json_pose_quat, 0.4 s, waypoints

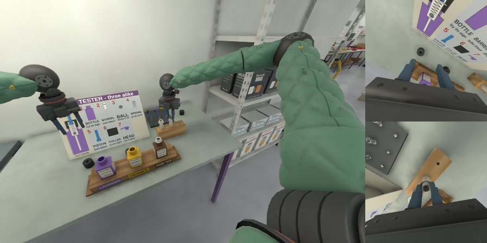R 723 -243 138, 0 0 -100, -64 -77 0, 21. L 719 204 212, 0 0 -100, 34 -94 0, 54. Base. Camera 142 -39 540, 73 -36 -58, -44 -90 0
{"right": {"position": [0.723, -0.243, 0.138], "rotation": [0.001, 0.940, -0.341, -0.002], "gripper": 0.021}, "left": {"position": [0.719, 0.204, 0.212], "rotation": [0.001, -0.985, -0.175, 0.002], "gripper": 0.054}, "base": [0.000, 0.000, 0.000]}

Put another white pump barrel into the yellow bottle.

{"right": {"position": [0.724, -0.243, 0.151], "gripper": 0.018}, "left": {"position": [0.719, 0.203, 0.212], "rotation": [0.000, -0.985, -0.175, 0.002]}}
